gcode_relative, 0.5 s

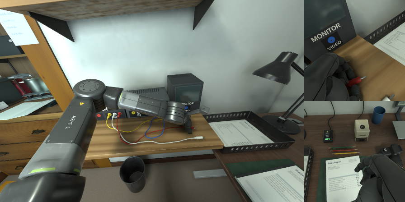R 459 -280 162, 38 42 -82, 18 -91 -38, 50, tips 15 2 125, 15 91 125, 7 43 74, -10 40 66, -21 39 60. L 573 114 -4, 11 -32 -94, -95 -31 0, 5, tips 17 -32 106, 18 -62 108, 6 -44 74, -10 -40 66, -22 -39 60. Base. Head 33 22. Camera 158 49 408, 71 50 -50, 53 -84 -9

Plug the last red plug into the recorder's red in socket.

T1 G91 G1 X-0.4 Y0.3 Z0.3 A0.0 B0.0 C0.0 S49.5
T2 G91 G1 X0.0 Y0.1 Z-1.0 A0.0 B0.0 C0.0 S0.0
T2 M100 (thumb) 0.1 -4.2 -0.3
T2 M100 (index) 0.7 5.9 -0.7
